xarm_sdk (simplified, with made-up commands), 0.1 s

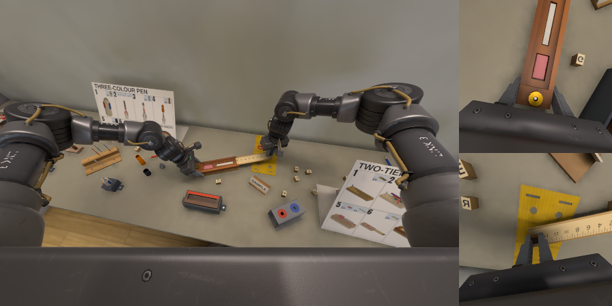R 561 -196 52, 5 -1 -100, -20 98 -2, 13. L 490 140 23, 9 -43 -90, -98 -21 0, 56. Base. Head 0 54. Camera 123 1 659, 59 0 -81, 0 -100 0
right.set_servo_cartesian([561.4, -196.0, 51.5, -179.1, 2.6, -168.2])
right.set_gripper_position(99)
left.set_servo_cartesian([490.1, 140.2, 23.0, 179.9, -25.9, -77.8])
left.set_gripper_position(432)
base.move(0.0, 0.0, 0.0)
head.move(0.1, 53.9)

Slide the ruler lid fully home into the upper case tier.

right.set_servo_cartesian([561.1, -193.0, 51.1, -179.5, 2.9, -168.2])
right.set_gripper_position(53)
left.set_servo_cartesian([490.5, 137.6, 22.6, 179.8, -25.9, -78.0])
left.set_gripper_position(355)
